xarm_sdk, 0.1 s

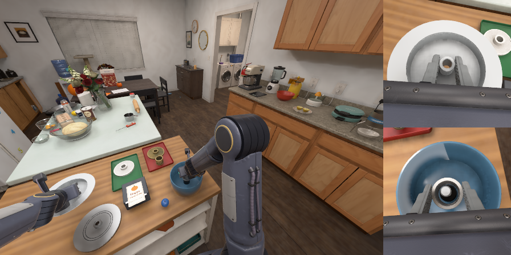R 491 -252 97, 54 -7 -84, -12 -99 0, 50. L 575 259 195, 76 9 -65, 12 -99 -1, 25. Base. Camera 50 -42 729, 73 -40 -56, -48 -87 0
right.set_servo_cartesian([491.2, -252.4, 97.4, 179.7, -32.8, -6.7])
right.set_gripper_position(387)
left.set_servo_cartesian([574.7, 259.0, 195.2, -179.4, -49.7, 6.3])
left.set_gripper_position(196)
base.move(0.0, 0.0, 0.0)

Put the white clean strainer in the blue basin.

right.set_servo_cartesian([492.6, -254.0, 80.7, 179.8, -32.9, -6.9])
right.set_gripper_position(311)
left.set_servo_cartesian([575.0, 257.7, 195.5, -179.4, -49.7, 6.2])
left.set_gripper_position(3)
base.move(0.1, 0.1, 0.0)
